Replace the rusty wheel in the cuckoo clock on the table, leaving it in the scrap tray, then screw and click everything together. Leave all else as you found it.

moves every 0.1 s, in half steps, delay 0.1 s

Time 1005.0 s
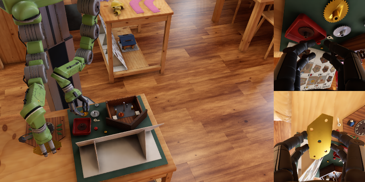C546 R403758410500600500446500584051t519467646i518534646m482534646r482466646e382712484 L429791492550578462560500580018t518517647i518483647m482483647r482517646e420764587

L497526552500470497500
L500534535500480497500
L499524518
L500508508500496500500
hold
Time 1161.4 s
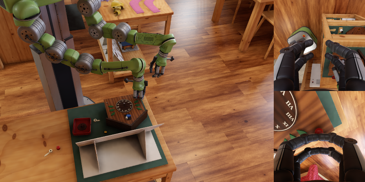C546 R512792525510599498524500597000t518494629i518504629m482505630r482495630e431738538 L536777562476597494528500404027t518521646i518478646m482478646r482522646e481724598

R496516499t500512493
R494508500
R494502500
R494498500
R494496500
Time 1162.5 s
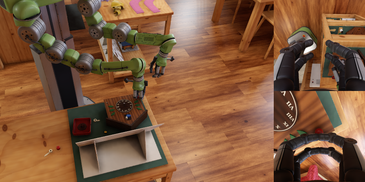C546 R512792525510600498524500597000t518494629i518504629m482505630r482495630e430739538 L536777562476597494528501404027t518521647i518478646m482478646r482522646e481724598

Rt500480501i500522501m500520500r500479500
R497498500t500480502i500524502m500522501r500478501
R497496500t500485501
R497494500
R496492499t500499500
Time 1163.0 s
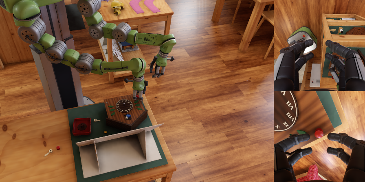C546 R512792525510600498524500597039t518472631i518527631m482527630r482473631e430739538 L536777562476597494528501404027t518521647i518478646m482478646r482522646e481724598

R496492499
hold
hold
hold
R497486500
R497476500
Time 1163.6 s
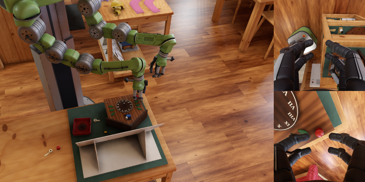C546 R512790524510600498524500597040t518472631i518528631m482527630r482472631e430738538 L536778562476597494528501404027t518521646i518478646m482478646r482522646e481724598

R497472500
R496478502
hold
hold
hold
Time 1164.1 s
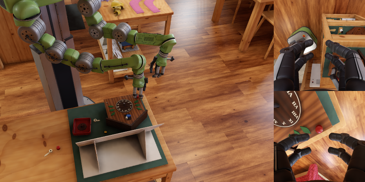C546 R512786525510600498524500597040t518472631i518528631m482527630r482472631e431737538 L536777562476597494528501404027t518521647i518478646m482478646r482522646e481724598

Rt500505500i500495500m500495500r500505500
hold
Rt500502500i500499500m500499500r500501500
Rt500504498i500495497m500495498r500505497
R496496499t500499500i500499500m500499500r500501500
R496492499t500500499i500495499m500496499r500505499
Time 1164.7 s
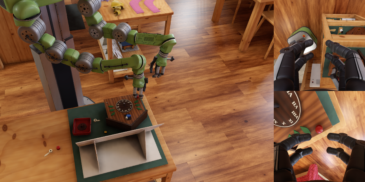C546 R512786525510600498524500597032t518477630i518524630m482524630r482476630e431737538 L536777562476597494528501404027t518521647i518478646m482478646r482522646e481724598

R497476500t500505498i500488496m500489496r500512496
R491460497t500502500i500497500m500497500r500503500
R468452481t500500501i500504502m500503502r500496502
R442458459
R422480443
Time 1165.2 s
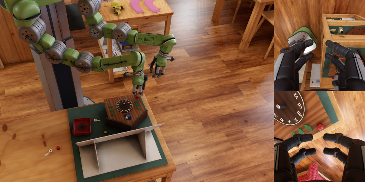C546 R509778522510599498524500597025t518479630i518519630m482519630r482481630e427737536 L536778562476597494528501404027t518521646i518478646m482478646r482522646e481724598

R409504436500500503500i500502500
R406518433
R406522433502500504500
R407522435
R406522433
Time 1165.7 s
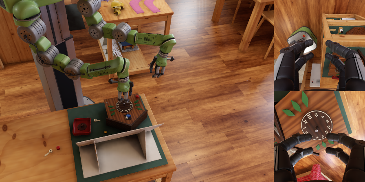C546 R489779507510599498524500597029t518478630i518522631m482522631r482478631e414745531 L536777562476597494528501404027t518521646i518478646m482478646r482522646e481724598

R406522433500500503500
R406522433
R407522432499500504500
R407522432
R406522433500500503500
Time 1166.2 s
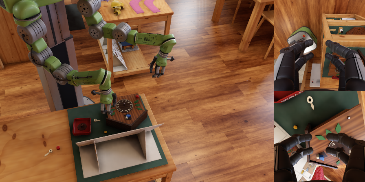C546 R463786487508600498524500597029t518478630i518523630m482522631r482478631e396752527 L536777562476597494528501404027t518521646i518478646m482478646r482522646e481724598

R406522433500500503500
R407520435
R407520435500500503500
R407522435
R410522435500500503500
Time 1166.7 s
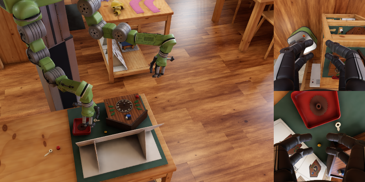C546 R440791469507600499523499597029t518478630i518523630m482522631r482478631e385754523 L536777562476597494528501404027t518521646i518478646m482478646r482522646e481724598

R409520436
R409520436
R409520436
R412522436499500504500
R416528440
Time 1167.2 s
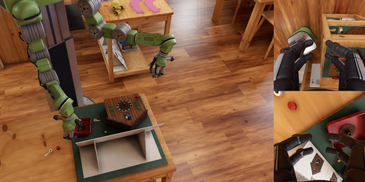C546 R417797452506600500523499597029t518478630i518523630m482522631r482478631e379755517 L536777562476597494528501404027t518521647i518478646m482478646r482522646e481724598

R428536448
R449542466
R471542481
R487528493
hold
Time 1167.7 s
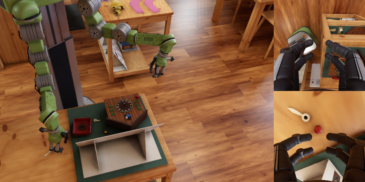C546 R403807441505600500523499597029t518478630i518523630m482522631r482478631e375757514 L536777562476597494528501404027t518521647i518478646m482478646r482522646e481724598

hold
hold
hold
hold
R501500501
hold
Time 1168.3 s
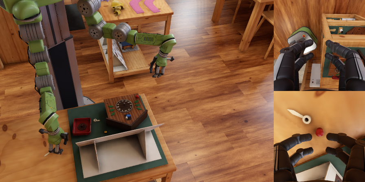C546 R403808441505600499523500597029t518478630i518523630m482522631r482478631e375757514 L536777562476597494528501404027t518521647i518478646m482478646r482522646e481724598

hold
R500498503
hold
R499500501
R499512501
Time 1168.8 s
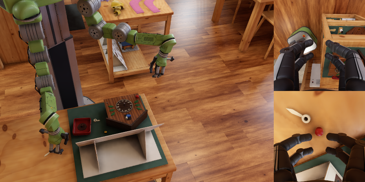C546 R404808441505600499523500597029t518478630i518523630m482522631r482478631e376757514 L536777562476597494528501404027t518521646i518478646m482478646r482522646e481724598

R497524503
R497524503
R499518501
hold
hold
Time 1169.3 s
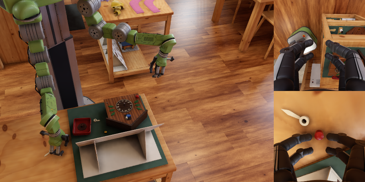C546 R403813441505600499523500597029t518478630i518523630m482522631r482478631e375759515 L536777562476597494528501404027t518521647i518478646m482478646r482522646e481724598

R499498501
hold
Rt500504500i500497500m500497500r500503500
Rt500506500i500495500m500495500r500505500
Rm500495500r500505500
Rt500503500i500495500m500495500r500505500
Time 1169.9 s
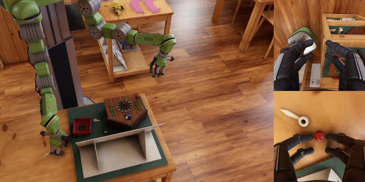C546 R403813441505600499523500597022t518482630i518519631m482519631r482481631e375759515 L536777562476597494528501404027t518521647i518478646m482478646r482522646e481724598

Rt500502500i500495500m500495500r500505500
Rt500502500i500498500m500495500r500505500
Rt500497500i500501500m500495500r500505500
Rm500495500r500505500
Rm500495500r500505500
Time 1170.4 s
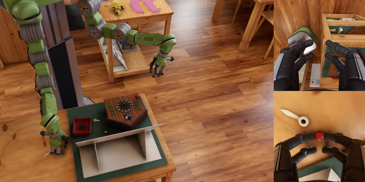C546 R403813441505600499523500597019t518482631i518517631m482512631r482488631e375759515 L536777562476597494528501404027t518521646i518478646m482478646r482522646e481724598

Rm500495500r500505500
Rm500495500r500505500
Rt500505499i500496498m500497498r500504498
Rt500511495i500487493m500489492r500511492
Rt500506500i500495500m500497500r500503500
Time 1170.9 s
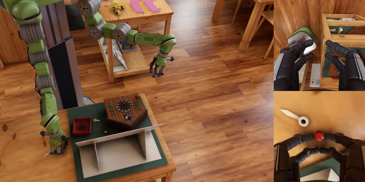C546 R403813441505600499523500597018t518483630i518516630m482507630r482493631e375759515 L536777562476597494528501404027t518521647i518478646m482478646r482522646e481724598

Rt500504499i500495499m500495498r500506498
Rt500509495i500487493m500487492r500513492
Rt500514491i500479486m500480484r500521484
Rt500514491i500478486m500479484r500520484
R499496501t500515492i500478487m500479485r500521485
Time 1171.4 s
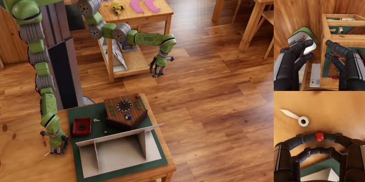C546 R403813441505600499523500597014t519486630i518515630m482505630r482495630e375759515 L536777562476597494528501404027t518521647i518478646m482478646r482522646e481724598

R499484501
R503466506
R516448518i500477486
R532438536
R551444556
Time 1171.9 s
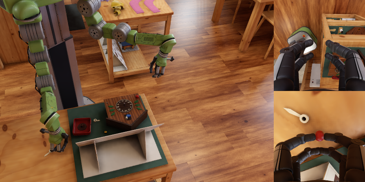C546 R405807443505600499523500597014t519486630i518516630m482505630r482495630e376758515 L536777562476597494528501404027t518521647i518478646m482478646r482522646e481724598

R567458572
R575468578
R577474581
R577476581
R577476581
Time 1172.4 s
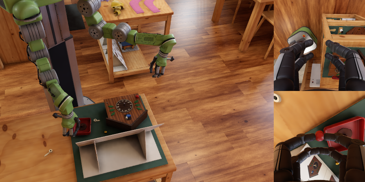C546 R423795463504600498523501597014t519486630i518516630m482505630r482495630e380756526 L536777562476597494528501404027t518521646i518478646m482478646r482522646e481724598

R576474580
R575474581
R576474583
R577476581
R576474580
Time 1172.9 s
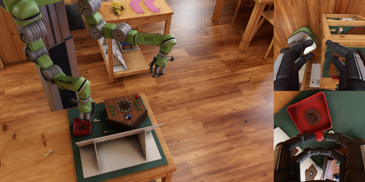C546 R443789484504600498523501597014t519486630i518516630m482505630r482495630e386754531 L536777562476597494528501404027t518521647i518478646m482478646r482522646e481724598

R576476580
R576476580
R573482577
R561496566
R547514552
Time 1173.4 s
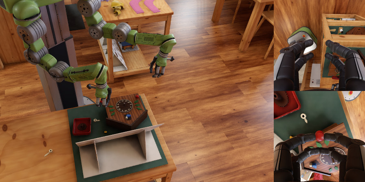C546 R463784505504600498523501597014t519486630i518516630m482505630r482495630e396751535 L536777562476597494528501404027t518521647i518478646m482478646r482522646e481724598

R526526533
R509526514
R500516503
hold
hold
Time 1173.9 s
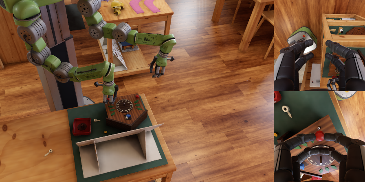C546 R468789511504600499523500597014t519486630i518516630m482505630r482495630e398755536 L536777562476597494528501404027t518521647i518478646m482478646r482522646e481724598

hold
hold
Re485460505
R496500499
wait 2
Re485460505
Re485460505
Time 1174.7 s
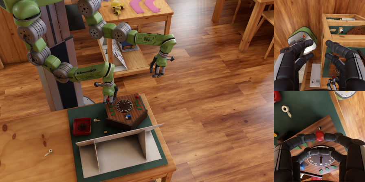C546 R468789511505600499523500597014t519486630i518516630m482505630r482495630e398755536 L536777562476597494528501404027t518521647i518478646m482478646r482522646e481724598

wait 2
R496498499
R492500500
R489502500
R487504502
R489506503
R493508502
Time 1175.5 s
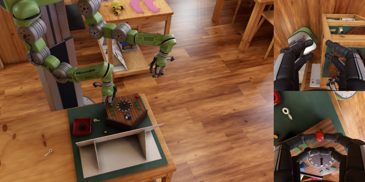C546 R466790511505600499523500597014t519486630i518516630m482505630r482495630e396756537 L536777562476597494528501404027t518521646i518478646m482478646r482522646e481724598

R497508500e497502500
R497506500e497500500
R497506500e497502500
R497506500e499504499
R497504500e500504500
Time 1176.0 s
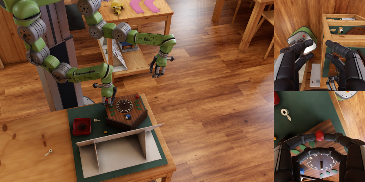C546 R466792511505600499523500597014t519486630i518516630m482505630r482495630e395757537 L536778562476597494528501404027t518521647i518478646m482478646r482522646e481724598

R497504500499500499500e499502501
R497504500
hold
R497504500
R497506500
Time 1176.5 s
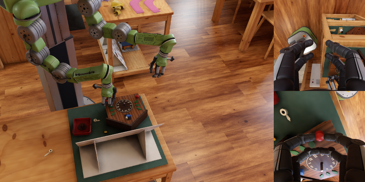C546 R466794511505600498523500597014t519486630i518516630m482505630r482495630e394758537 L536777562476597494528501404027t518521646i518478646m482478646r482522646e481724598

R497508500
hold
R497500500
hold
hold
R497502500t500516489i500474482m500476481r500524480
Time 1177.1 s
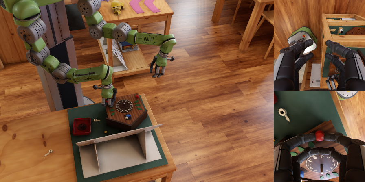C546 R466795511505600498523500597014t519486630i518516630m482505630r482495630e394758537 L536777562476597494528501404027t518521647i518478646m482478646r482522646e481724598

R497506500t500519486i500470477m500472476r500528475
R497508500t500520486i500469476m500471475
R497510500r500529474
R497512500
R496516502
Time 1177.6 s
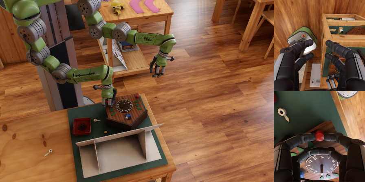C546 R466795511505600498523501597014t519487629i518516629m482505630r482495630e394758537 L536777562476597494528501404027t518521647i518478646m482478646r482522646e481724598

hold
Ri500469478
R496506502
R496498502
R496496502
R496496502501500499500t499521486
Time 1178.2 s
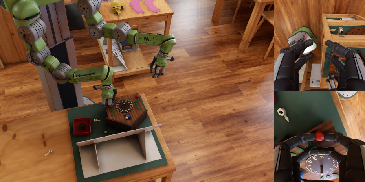C546 R466795511505600499523500597014t519486630i518516630m482505630r482495630e394758537 L536778562476597494528501404027t518521647i518478646m482478646r482522646e481724598

hold
R496496502
hold
hold
Rt500511493i500482490m500483489r500517489
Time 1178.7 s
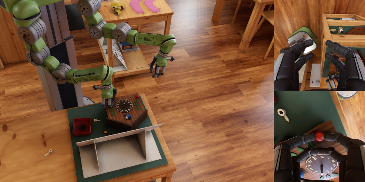C546 R466795511505600499523500597014t518486630i518516630m482505630r482495630e394758537 L536777562476597494528501404027t518521647i518478646m482478646r482522646e481724598

R497498500t501500500i500499500m500499500r500501500
Rt500499500i500501500m500501500r500499500
R497498500t500499500i500501500
R497498500t500498499i500501499m500501499r500499499
R497494500t500498499i500502499m500502499r500498499
R497480500t500492500i500508500m500512500r500488500
R496464499t500492500i500510500m500514500r500486500
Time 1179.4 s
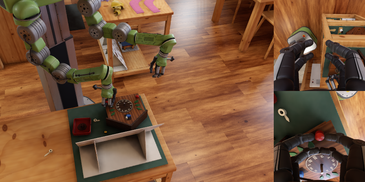C546 R466793511505600499523500597023t518481630i518520630m482509630r482490630e394758537 L536777562476597494528501404027t518521647i518478646m482478646r482522646e481724598

R485456486500490500500t500496500i500506500
R474460470500478503500i500501500
R463474460500470503500t500502500i500496500m500503500
R458490455500466503500
R455500452499464501500i500497500
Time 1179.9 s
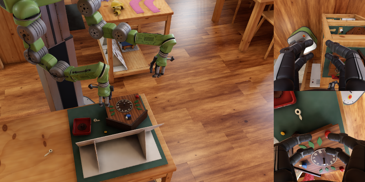C546 R459786503504600500504500600030t518478630i518523631m482521630r482478631e392751535 L536777562476597494528501404027t518521647i518478646m482478646r482522646e481724598

R456502450499464501500
R458512455499464501500
R462528459500468503500
R471558470500478503500
R481578482500486500500
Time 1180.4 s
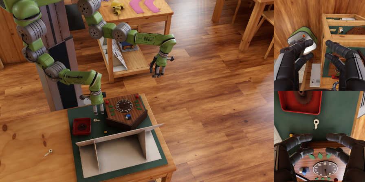C546 R450792492503600501475499597028t518478630i518522630m482522630r482478631e387753532 L536777562476597494528501404027t518521647i518478646m482478646r482522646e481724598

R490580493
R496566499
R499538501
hold
hold
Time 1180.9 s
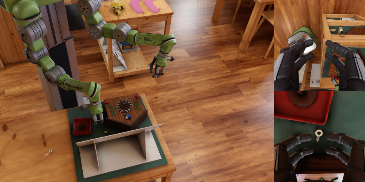C546 R449806491503600501472499596028t518478630i518522630m482522630r482478631e385759533 L536777562476597494528501404027t518521647i518478646m482478646r482522646e481724598

hold
R497500500
hold
R499500499500502500500
R499504499500514500500
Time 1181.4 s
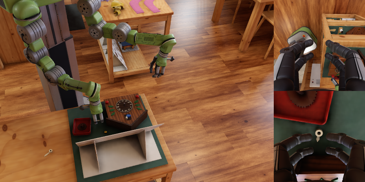C546 R449806491503600501473499596028t518478630i518522630m482522630r482478631e385760533 L536777562476597494528501404027t518521647i518478646m482478646r482522646e481724598

R498510496499524501500
R498516496497526500500
R499520499499520499500
R499518501500512500500
R499512499
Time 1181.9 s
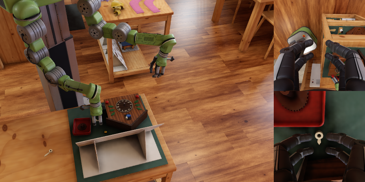C546 R449811490502600500490500600028t518478630i518522630m482522630r482478631e385762534 L536777562476597494528501404027t518521647i518478646m482478646r482522646e481724598

R497506500
hold
hold
hold
Rt500504500i500495500m500495500r500505500
hold
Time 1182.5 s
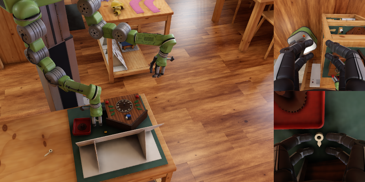C546 R449812490502600500491500600027t518479630i518521631m482521630r482479631e385762534 L536777562476597494528501404027t518521647i518478646m482478646r482522646e481724598

Rt500504500i500495500r500505500
Rt500503500i500495500m500495500r500505500
Ri500495500m500495500r500505500
Rt500503500i500495500m500495500r500505500
Rt500498500i500501500m500495500r500505500
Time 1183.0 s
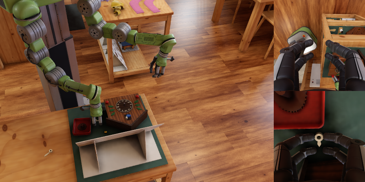C546 R449811490502600500491500600015t518484631i518515631m482513630r482487631e385762534 L536777562476597494528501404027t518521646i518478646m482478646r482522646e481724598

Ri500501500m500495500r500505500
Rm500495500r500505500
Rm500495500r500505500
Rm500495500r500505500
Rt500505499i500496498m500497498r500503498
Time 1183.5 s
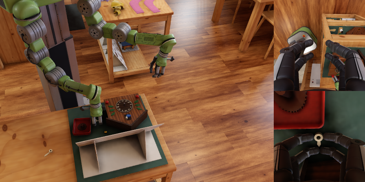C546 R449812490502600500491500600018t518481631i518516631m482507631r482493631e385762534 L536777562476597494528501404027t518521647i518478646m482478646r482522646e481724598

Rt500509497i500489495m500492495r500508494
Rt500506500i500495500m500497500r500502499
Rt500503499i500496498m500495498r500505498
Rt500506496i500490494m500490494r500510494
Rt500510493i500484489m500485489r500516489
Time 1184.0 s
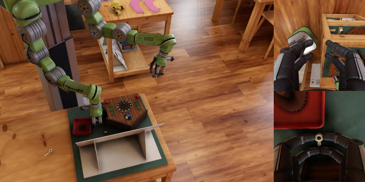C546 R449811490502600500491500600013t518485630i518514631m482506630r482494631e385762534 L536777562476597494528501404027t518521647i518478646m482478646r482522646e481724598

Rt500510494i500485491
R500492500t500506496i500490494m500490493r500511493
R497478500
R497452500
R499422501
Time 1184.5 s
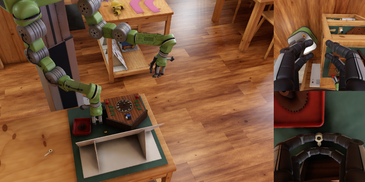C546 R449807490502600500491500600013t518485630i518514630m482506630r482494630e385760533 L536777562476597494528501404027t518521647i518478646m482478646r482522646e481724598

R504402501500502500500t500506498i500491496m500491495r500509495
R510396504t500507497i500490495m500490494r500511494
R523398508500504500500t500508496i500488493m500488492r500512492
R539408514501508501500i500487492m500487491r500514491
R560432524501514501500t500509494i500485491m500485490r500515490
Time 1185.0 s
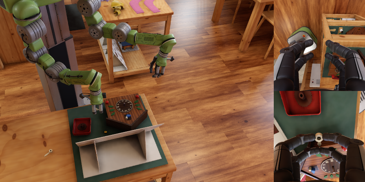C546 R454782492503600500494501600012t518486630i518514630m482506630r482494630e392747531 L536777562476597494528501404027t518521647i518478646m482478646r482522646e481724598

R582466530500518500500t500506497i500489494m500490494r500511494
R593490533500520500500t500504498i500493496m500494497r500507496
R597498534501522499500i500492496m500492496r500508496
R596498535500522497500t501506497i500490495m500491495r500510494
R593500535498522496500t501507496i500489493m500489493r500511492
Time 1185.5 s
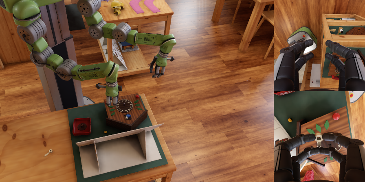C546 R478778500502600500512500599012t518485630i518514630m482506630r482495630e410743529 L536778562476597494528501404027t518521647i518478646m482478646r482522646e481724598

R582508530498518496500t500508495i500487492m500488492r500513491
R562522522501514496500t500509495i500486491m500486491r500514490
R537530513501510496500i500485491r500515490
R516532507
R501522501
